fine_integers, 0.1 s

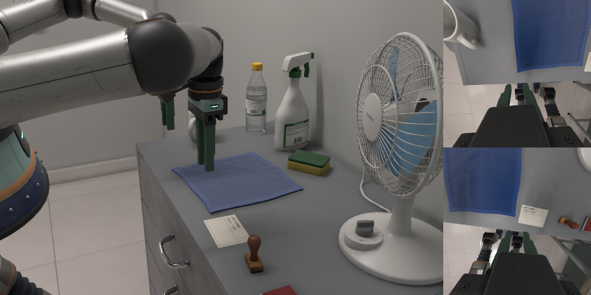R 467 -92 134, -1 0 -100, 5 -100 0, 25. L 462 154 133, 0 1 -100, 5 -100 -1, 25. Camera 193 -833 513, 35 84 -40, 92 -39 -1
46705,-9243,13353,31373,747,-226,2456,46230,15431,13293,-31356,-733,61,2469

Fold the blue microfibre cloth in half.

48323,-7351,9153,31444,1025,-77,2459,47541,14046,9093,-31353,-871,61,2469
